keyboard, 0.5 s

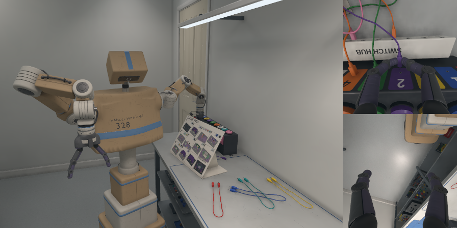R -314 429 812, 0 100 0, 80 0 60, 126, tips 0 -74 146, 0 74 147. L 229 593 1823, 0 100 0, -29 0 96, 4, tips 0 10 144, 0 -10 145. Base. Camera 699, 0 25 97, 100 0 0

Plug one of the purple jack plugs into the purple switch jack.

L> d11 w4 x4
